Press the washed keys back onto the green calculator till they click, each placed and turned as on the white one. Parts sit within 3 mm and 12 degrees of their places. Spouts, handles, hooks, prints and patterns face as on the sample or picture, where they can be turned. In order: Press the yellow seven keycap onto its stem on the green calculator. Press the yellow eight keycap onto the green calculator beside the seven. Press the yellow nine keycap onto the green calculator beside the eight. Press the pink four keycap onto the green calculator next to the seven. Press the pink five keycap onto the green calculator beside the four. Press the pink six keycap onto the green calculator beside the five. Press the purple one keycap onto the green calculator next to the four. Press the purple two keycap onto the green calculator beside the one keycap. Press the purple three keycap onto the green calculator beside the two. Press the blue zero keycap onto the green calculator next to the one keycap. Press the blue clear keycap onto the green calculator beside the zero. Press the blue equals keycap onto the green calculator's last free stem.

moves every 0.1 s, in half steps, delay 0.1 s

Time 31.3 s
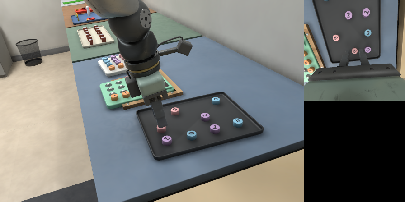C530 R497585372516599504521500402030e448462321

R500528498
R500512500
hold
R500502500
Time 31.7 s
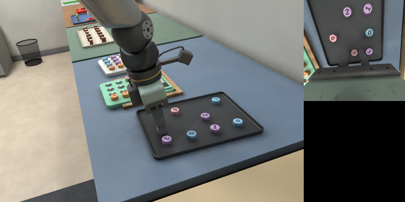C530 R497589372515599503521499402030e449465323

R498500500500500500470
hold
R500500500
hold
R500498500
R500480500
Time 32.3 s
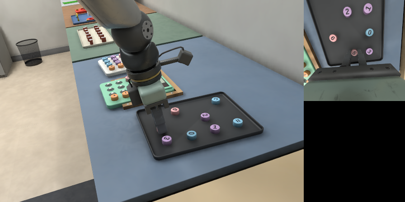C530 R497589372515599503521499402020e449465323

R500462502500498500500
R494450516500492500500
R489450533500484500500
R480464556500476500500
